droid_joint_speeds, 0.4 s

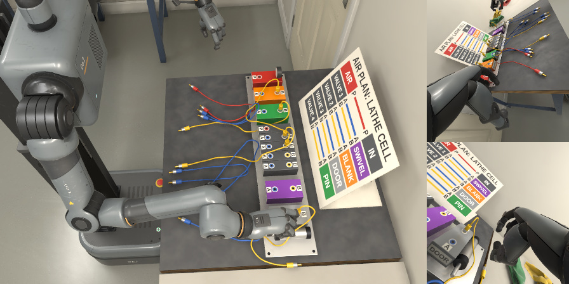R joints -2 21 7 107 27 -41 -10, 608 -384 138, 47 -3 -88, 88 12 47, 11, tips 17 27 107, 26 66 109, 6 44 75, -13 40 66. L joints 29 104 -57 120 122 -29 -53, 439 354 124, 1 1 -100, -57 82 0, 39, tips 17 -8 116, 27 -84 117, 6 -44 75, -13 -40 66. Torso joints 722. Base. Camera 451 -737 1137, -2 54 -84, 100 -4 -5

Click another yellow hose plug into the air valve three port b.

[0.17, -0.38, 0.19, -0.15, -0.61, -0.13, 0.60, 0.88, 0.000, 0.000, 0.000, 0.000, 0.000, 0.000, 0.000, 0.000, 0.000, 0.000, 0.000, 0.000, 0.00, 0.00, 0.00, 0.00, 0.00, 0.00, 0.00, 0.58, 0.000, 0.000, 0.000, 0.000, 0.000, 0.000, 0.000, 0.000, 0.000, 0.000, 0.000, 0.000, 0.000, 0.000, 0.000, 0.000]
